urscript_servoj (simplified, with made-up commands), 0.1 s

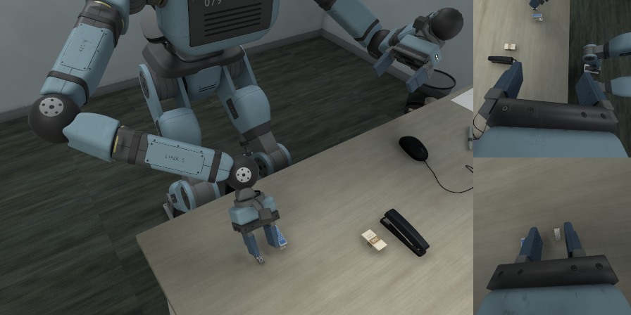R joints 63 43 -88 95 31 -59 -107, 686 -261 50, 63 -4 -78, -6 -100 0, 40. L joints 42 36 -26 105 95 -87 132, 577 199 294, 1 -79 -61, -99 6 -9, 94. Torso joints 266. Camera 1046 -587 751, -61 42 -67, 54 84 3
right: servoj([1.1020, 0.7513, -1.5272, 1.6594, 0.5362, -1.0321, -1.8756])
right: rq_move(145)
left: servoj([0.7309, 0.6262, -0.4485, 1.8366, 1.6533, -1.5155, 2.2996])
left: rq_move(0)
set_torso([0.266])

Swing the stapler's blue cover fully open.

right: servoj([1.0746, 0.7533, -1.5160, 1.7491, 0.3485, -1.0725, -1.7537])
